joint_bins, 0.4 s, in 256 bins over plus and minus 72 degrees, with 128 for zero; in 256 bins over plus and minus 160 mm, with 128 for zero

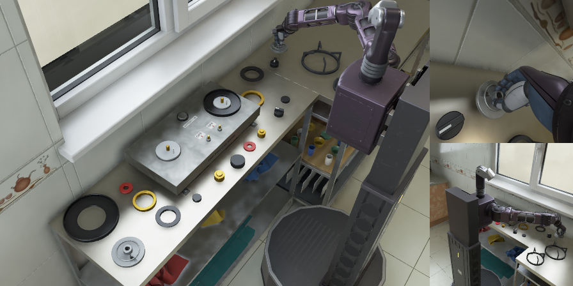R joints 91 57 -115 73 58 -50 76, 585 -429 54, 1 0 -100, 77 -64 1, 15, tips 13 25 104, 20 51 105, 6 53 105, -8 34 48, -18 33 44. Torso joints 617. Base. Camera -221 1053 1232, 42 -53 -74, -79 -62 0

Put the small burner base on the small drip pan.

138 129 126 157 126 130 115 2 128 129 128 128 127 128 128 127 128 128 129 127 128 128 127 130 128 128 128
